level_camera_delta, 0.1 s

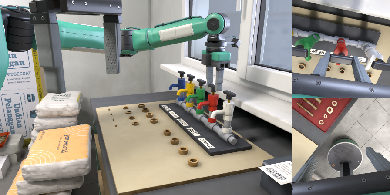R -77 60 325, 0 100 0, -41 0 -91, 110. L 234 212 854, 1 100 0, 28 0 -96, 49. Base. Camera 403, 0 28 96, 100 2 0

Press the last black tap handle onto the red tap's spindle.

R505500502500500500500 L502502501499500500510 B500500500
